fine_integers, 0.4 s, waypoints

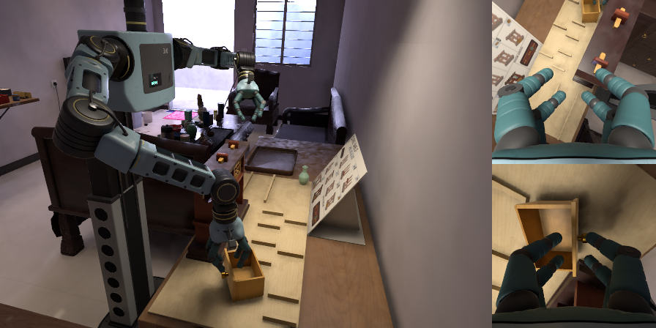R 456 -322 92, 7 4 -100, -88 -46 -8, 30, tips 19 -23 131, 19 23 131, -19 23 131, -19 -23 131. L 395 130 367, 22 -53 -82, -92 -40 0, 55, tips 19 36 131, 19 -35 131, -19 -20 131, -19 19 131. Base. Camera 628 -921 628, -20 90 -39, 97 23 3
45640,-32249,9227,-26219,15925,-592,3030,1864,-2329,13150,1857,2320,13126,-1857,2306,13098,-1857,-2309,13134,39498,13034,36691,22722,-14908,7091,5492,1875,3586,13142,1857,-3526,13134,-1857,-1975,13144,-1857,1934,13112,0,0,0

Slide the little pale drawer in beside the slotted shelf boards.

45596,-32295,7770,-26219,15918,-630,3020,1864,-2332,13147,1857,2324,13121,-1857,2344,13091,-1857,-2265,13128,39511,13047,36681,22715,-14901,7087,5520,1875,3605,13143,1857,-3487,13137,-1857,-1918,13132,-1857,1946,13107,-8,4,0
